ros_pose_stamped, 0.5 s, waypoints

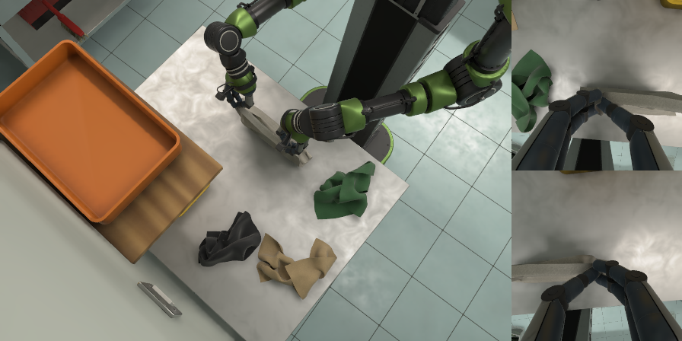R 348 -198 960, 13 -3 -99, 0 -100 3, 0, tips 0 -6 145, 12 3 146, -12 4 147. L 351 0 953, 14 2 -99, 1 -100 -2, 0, tips 0 8 145, 12 -1 146, -12 -1 147. Base. Camera 729 210 2141, -21 -19 -96, -66 75 0
right_pose: {position: {x: 0.3481, y: -0.1980, z: 0.9595}, orientation: {x: 0.998, y: 0.001, z: 0.067, w: 0.013}}
right_gripper: {position: 0.0000}
right_thumb: {thumb_x: 0.0000, thumb_y: -0.0059, thumb_z: 0.1451}
right_index: {index_x: 0.0115, index_y: 0.0030, index_z: 0.1461}
right_middle: {middle_x: -0.0115, middle_y: 0.0040, middle_z: 0.1466}
left_pose: {position: {x: 0.3511, y: -0.0004, z: 0.9533}, orientation: {x: -0.998, y: -0.002, z: -0.069, w: 0.012}}
left_gripper: {position: 0.0000}
left_thumb: {thumb_x: 0.0000, thumb_y: 0.0077, thumb_z: 0.1452}
left_index: {index_x: 0.0115, index_y: -0.0012, index_z: 0.1464}
left_middle: {middle_x: -0.0115, middle_y: -0.0013, middle_z: 0.1467}
base: {forward: 0.0000, left: 0.0000, turn_left: 0.000}

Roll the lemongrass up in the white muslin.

right_pose: {position: {x: 0.3455, y: -0.1978, z: 0.9657}, orientation: {x: 0.998, y: 0.001, z: 0.065, w: 0.011}}
right_thumb: {thumb_x: 0.0000, thumb_y: 0.0193, thumb_z: 0.1297}
right_index: {index_x: 0.0115, index_y: -0.0156, index_z: 0.1359}
right_middle: {middle_x: -0.0115, middle_y: -0.0158, middle_z: 0.1360}
left_pose: {position: {x: 0.3495, y: -0.0004, z: 0.9551}, orientation: {x: -0.998, y: -0.001, z: -0.065, w: 0.013}}
left_gripper: {position: 0.0002}
left_thumb: {thumb_x: 0.0000, thumb_y: -0.0180, thumb_z: 0.1301}
left_index: {index_x: 0.0115, index_y: 0.0185, index_z: 0.1352}
left_middle: {middle_x: -0.0115, middle_y: 0.0193, middle_z: 0.1352}
base: {forward: 0.0006, left: -0.0001, turn_left: 0.000}
